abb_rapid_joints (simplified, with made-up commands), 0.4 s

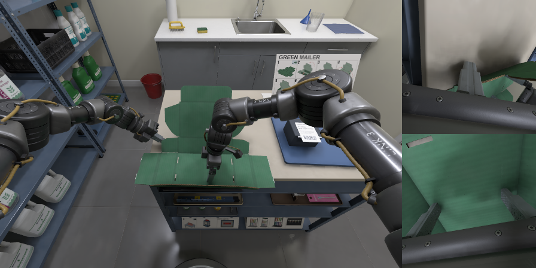R joints 88 6 -116 87 -57 0 83, 508 -36 896, 1 12 -99, -100 4 0, 110. L joints 80 28 -114 61 -30 35 -43, 638 171 904, 4 -65 -76, -2 -76 65, 0. Torso joints 827. Base. Head 0 48. Camera 126 0 1521, 67 0 -74, 0 -100 0
T_ROB_R: MoveAbsJ [87.6,6.0,-116.1,86.9,-56.6,-0.1,83.3], v10, fine, tool0;
T_ROB_R: g_MoveTo 109.9;
T_ROB_L: MoveAbsJ [79.7,27.9,-113.8,61.1,-30.0,34.9,-42.9], v10, fine, tool0;
T_ROB_L: g_MoveTo 0.0;
Set_torso [826.6];
Set_base [0.0,0.0,0.0];
Set_head [-0.1,48.1];

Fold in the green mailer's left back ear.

T_ROB_R: MoveAbsJ [86.5,6.1,-116.8,86.3,-55.7,-0.9,82.6], v20, fine, tool0;
T_ROB_R: g_MoveTo 110.0;
T_ROB_L: MoveAbsJ [81.0,36.5,-110.9,83.3,-30.5,17.4,-38.5], v300, fine, tool0;
Set_torso [825.6];
